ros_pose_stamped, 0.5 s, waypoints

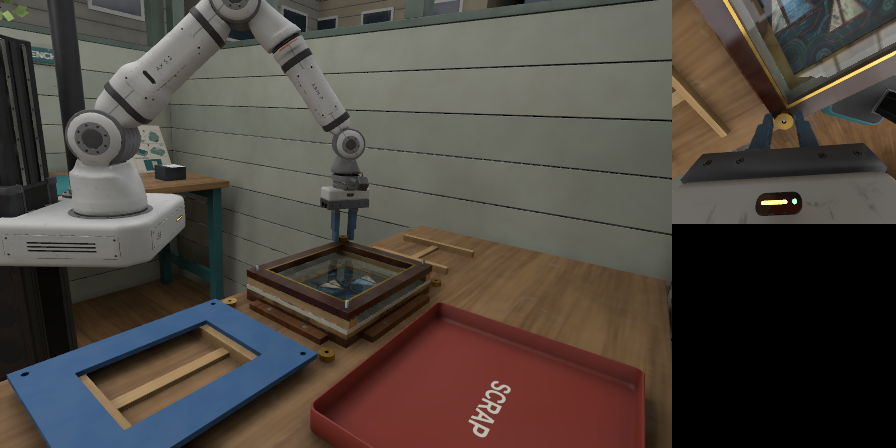R 589 15 79, 0 0 -100, -93 -37 0, 31. Base. Camera 466 -892 351, 11 96 -26, 99 -10 5
pose: {position: {x: 0.5892, y: 0.0148, z: 0.0788}, orientation: {x: -0.827, y: 0.563, z: -0.002, w: 0.001}}
gripper: {position: 0.0313}
base: {forward: 0.0000, left: 0.0000, turn_left: 0.000}

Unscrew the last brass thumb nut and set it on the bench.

pose: {position: {x: 0.5894, y: 0.0149, z: 0.0783}, orientation: {x: -0.393, y: 0.919, z: -0.001, w: -0.001}}
gripper: {position: 0.0203}
base: {forward: 0.0000, left: 0.0000, turn_left: 0.001}
